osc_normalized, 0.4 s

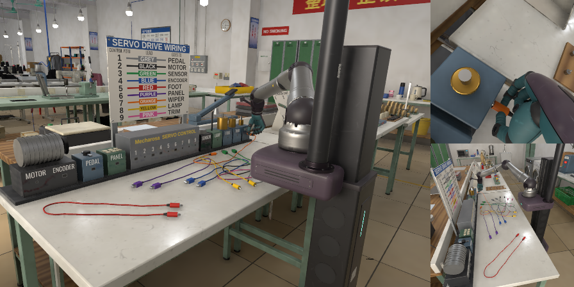R 568 -460 41, 14 38 -92, 6 -93 -37, 3, tips 18 33 107, 18 57 108, 6 45 63, -10 43 56, -22 42 51. Base. Camera -345 893 403, 63 -73 -25, -75 -66 4

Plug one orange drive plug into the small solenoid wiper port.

[0.004, -0.001, 0.004, 0.000, 0.000, 0.000, 1.00, 0.007, 0.029, -0.017, 0.006, -0.021, -0.014, 0.000, 0.000, 0.000, 0.000, 0.000, 0.000, 0.000, 0.000, 0.000, 0.000, 0.000, 0.000]
